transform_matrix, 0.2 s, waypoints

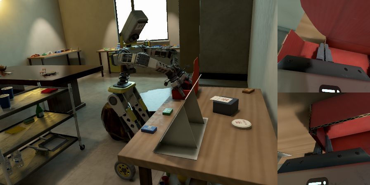R 513 -103 41, 51 3 -86, -4 100 1, 10. L 544 133 56, 77 3 -64, 4 -100 0, 2. Base. Camera 872 -1548 537, -43 85 -30, 90 43 -8
right matrix: -0.861 -0.035 0.507 0.513 -0.025 0.999 0.027 -0.103 -0.507 0.010 -0.862 0.041; gripper: 0.010
left matrix: 0.635 0.039 0.771 0.544 0.027 -0.999 0.029 0.133 0.772 0.003 -0.636 0.056; gripper: 0.002
base: 0.000 0.000 0.000

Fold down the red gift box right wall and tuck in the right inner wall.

right matrix: -0.866 -0.024 0.499 0.514 -0.020 1.000 0.014 -0.108 -0.500 0.002 -0.866 0.010; gripper: 0.009
left matrix: 0.645 0.039 0.763 0.544 0.026 -0.999 0.030 0.134 0.763 0.000 -0.646 0.047; gripper: 0.000
